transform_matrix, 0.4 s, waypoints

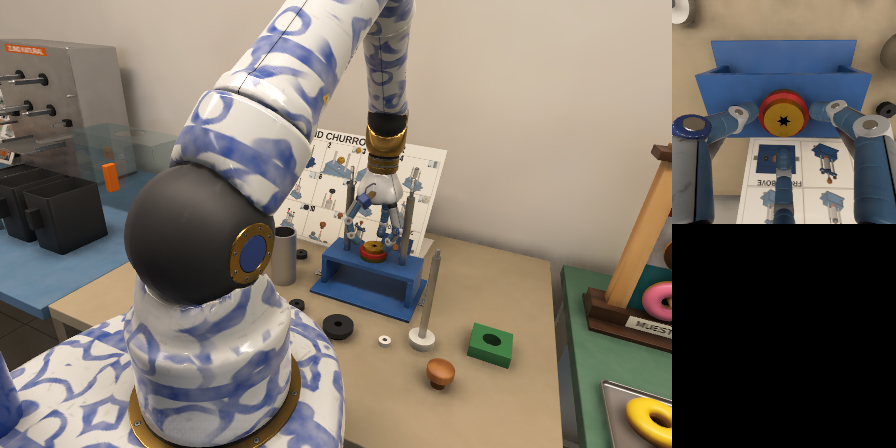R 557 -1 123, -1 0 -100, 51 86 -1, 58, tips 0 -37 146, 32 18 146, -32 18 146. Base. Camera -162 -204 511, 83 34 -44, 40 -91 5
matrix: -0.857 0.515 -0.008 0.557 0.515 0.857 -0.004 -0.001 0.005 -0.008 -1.000 0.123; gripper: 0.058; thumb: 0.000 -0.037 0.146; index: 0.032 0.018 0.146; middle: -0.032 0.018 0.146
base: 0.000 0.000 0.000

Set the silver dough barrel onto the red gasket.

matrix: -0.857 0.515 -0.009 0.557 0.515 0.857 -0.004 -0.001 0.005 -0.008 -1.000 0.229; index: 0.033 0.018 0.146
